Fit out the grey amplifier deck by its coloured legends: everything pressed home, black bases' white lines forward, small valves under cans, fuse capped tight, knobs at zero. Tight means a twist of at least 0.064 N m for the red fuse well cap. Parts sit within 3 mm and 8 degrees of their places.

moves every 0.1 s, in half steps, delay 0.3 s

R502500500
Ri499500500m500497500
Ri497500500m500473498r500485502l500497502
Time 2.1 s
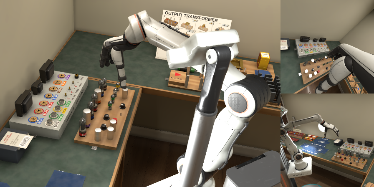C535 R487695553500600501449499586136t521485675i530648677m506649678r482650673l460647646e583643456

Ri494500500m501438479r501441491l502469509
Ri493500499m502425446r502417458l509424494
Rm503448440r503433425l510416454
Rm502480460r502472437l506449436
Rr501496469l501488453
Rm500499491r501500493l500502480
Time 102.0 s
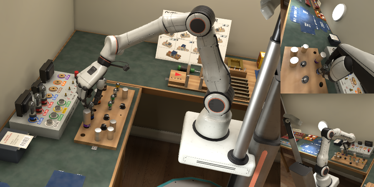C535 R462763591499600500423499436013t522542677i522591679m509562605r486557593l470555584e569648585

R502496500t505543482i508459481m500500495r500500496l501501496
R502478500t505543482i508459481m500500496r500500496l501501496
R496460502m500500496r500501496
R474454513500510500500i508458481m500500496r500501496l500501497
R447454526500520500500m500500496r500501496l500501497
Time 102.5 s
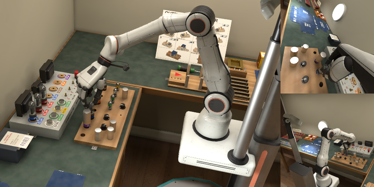C535 R462762591499600500423499436010t522545676i522589678m509562599r486557588l470556579e569648585

R425460535500528500500m500500496r500501496l500501497
R415464540500532500500m500500496l500501497
R412466542500534502500m500501496r499502498l500501498
R412464544500534502500
R414464542502534502500
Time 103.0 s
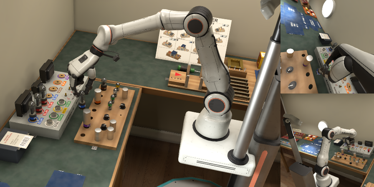C535 R448751597499600500414499450010t522545676i522589678m509562592r486558582l469558574e567649585

R412464544502534504500m500501499r500502499
R410464541502534504500
R412470542502534502500
R427498533504528502500
R447526526503522504500
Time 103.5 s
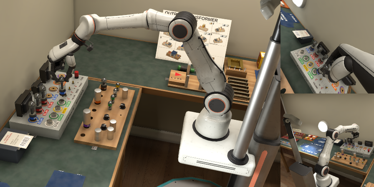C535 R424742609500600499402499480011t522545676i522589678m509564589r486561580l469559573e554657589

R470536514
R489534507502504504500
R502520502
hold
hold
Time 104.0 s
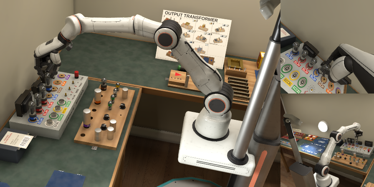C535 R408745616499600500400499499011t522545676i522589678m509564588r486561580l469559572e541668591

hold
hold
hold
R502502498502502502500
R502504498
R502508498502502502500
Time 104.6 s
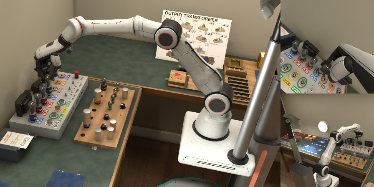C535 R408747616498600500400498500011t522545676i522589678m509564588r486561580l469559572e541668591

R502510500
R502512500
R502510500
hold
hold
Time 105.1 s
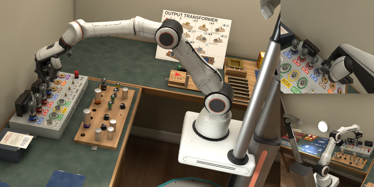C535 R408750616497600501400497501011t522545676i522589678m509564588r486561580l469559572e541668591

hold
R502500500500504500500
R502504500500508500500
R502514500
R502524500
R502528500
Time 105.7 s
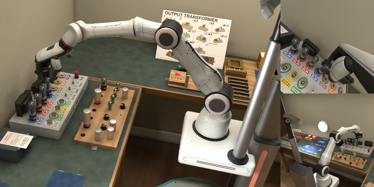C535 R408751616497600501400497502011t522545676i522589678m509564588r486561580l469559572e541668591

R504538500
R504538498
hold
R502538500
hold
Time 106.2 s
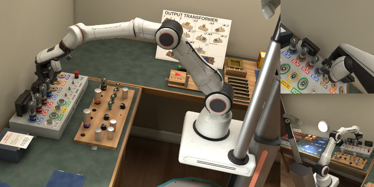C535 R408753616496600502400495505011t522545676i522589678m509564588r486561580l469559572e541668590

R502534500
R502524500
R502510500
R502498500
R502490500
R502488500
hold
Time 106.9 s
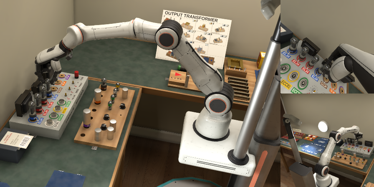C535 R408753616496600502400496505011t522545676i522589678m509564588r486561580l469559572e541668590

hold
R502490500t502522493i503478493
R502492500t500499500i500499500
R502494500i500501500
R502496500t500499500i500501500
R504500500t500499499i500502499
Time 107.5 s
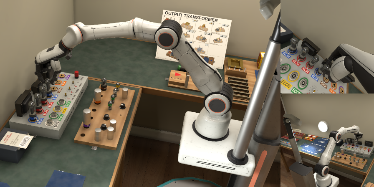C535 R408753616497600501400497505011t522544676i522589678m509564588r486561580l469559572e541668590

Rt500499500i500502500
R502486500t500493500i500507500m500498506r500497504l500500503
R504466500m500499506r500496505l500498505
R515452506i500503500m500497511r500498509l501496506
R532456516500502500500t500499500m500499510r500499507l501498506
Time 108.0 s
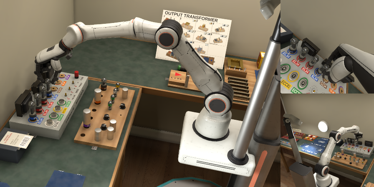C535 R408752616496600502400496505016t521541676i522593678m509564588r486561580l469559572e541668590

R557482531500504498500m499500508r500499505
R578508542500504498500m499500503r500500503l500501504
R587522547498504498500m500501503r500500503l501500502
R587520547498504500500r500500503l501500502
R587520547498504498500l501499502
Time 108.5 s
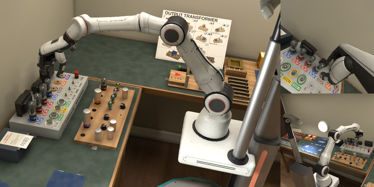C535 R415743620497600502400496506024t521535676i522598678m509561603r486557590l469556581e548662590

R585520545500504498500
R585520545500504498500
R585520547498506496500
R587520547
R585520545500504498500
